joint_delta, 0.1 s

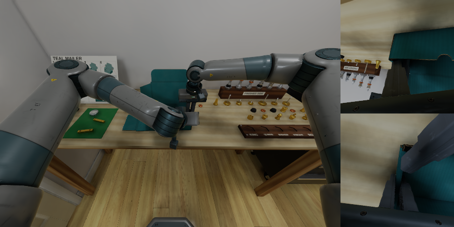R joints 107 28 -105 102 -82 79 -110, 611 -103 31, 9 0 -100, -3 100 0, 9. L joints 100 14 -100 133 36 -83 120, 550 -93 82, 73 -38 -57, 27 92 -27, 0. Torso joints 577. Base. Head 0 40. Camera 136 1 452, 76 0 -65, 0 -100 0

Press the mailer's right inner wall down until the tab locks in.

R501498500499501501501499 L515498507484550521483500 B500500500 E500500
